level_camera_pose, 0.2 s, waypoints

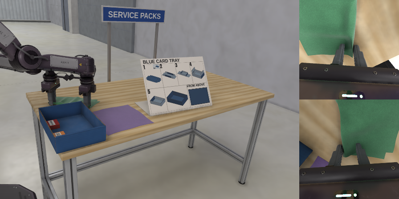R -300 519 1170, 0 100 0, 9 0 100, 31. L -489 519 1178, 0 100 0, -10 0 -100, 21. Base. Camera 533, 2 37 93, 100 -7 0
R425630543500600500509500600031 L378630545500600500490500400021 B500500500

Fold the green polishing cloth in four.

R425630542500600500509500600019 L378630544500600500490500400016
